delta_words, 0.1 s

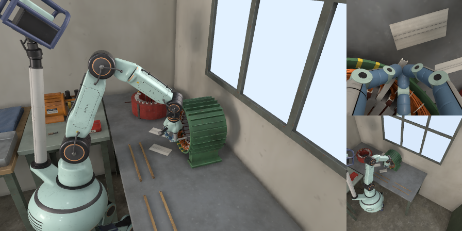R 11 724 1032, -3 96 28, -34 -27 90, 0, tips 0 -13 145, 7 2 146, -4 1 147. Base. Camera 810, 1 50 87, 100 -2 0

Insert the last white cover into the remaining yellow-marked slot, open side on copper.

R right 5 down 2 away 2 tipaway 1 tipright 1 close 1t500505498i490497495m511494493 B500500500
